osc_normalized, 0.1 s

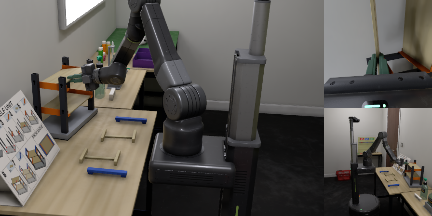R 579 -377 1037, 96 -17 -20, -20 4 -98, 5. Base. Camera 36 1462 1669, 7 -92 -37, -100 -8 3

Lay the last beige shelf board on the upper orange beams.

[0.000, 0.000, 0.000, 0.000, 0.000, 0.000, 0.45, 0.000, 0.000, 0.000]
